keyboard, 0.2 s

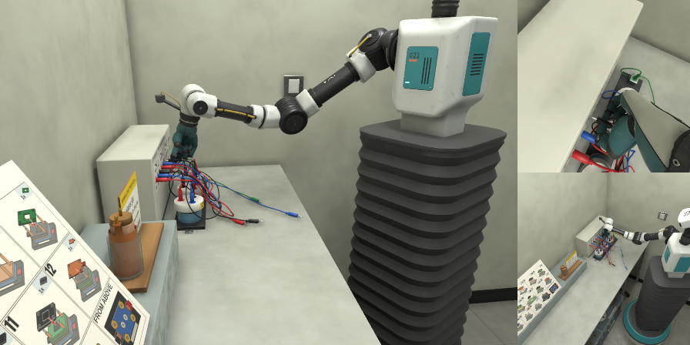R -277 365 1149, -25 81 -53, -13 52 85, 0, tips 19 36 106, 19 56 108, 6 45 62, -10 44 56, -22 42 51. Base. Camera 512, 0 33 95, 100 0 0

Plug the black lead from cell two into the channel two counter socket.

> a2
